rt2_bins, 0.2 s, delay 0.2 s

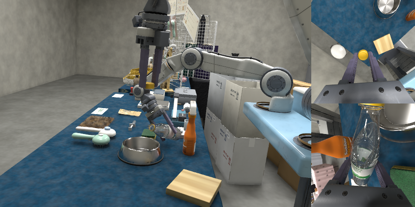R 664 -309 55, -60 29 -74, 73 -19 -66, 59. L 719 134 360, 5 -5 -100, -68 -73 0, 31. Camera 643 805 468, 8 -97 -24, -99 -10 7

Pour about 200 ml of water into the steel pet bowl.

0 127 127 127 122 131 128 80 128 128 128 128 128 128 172
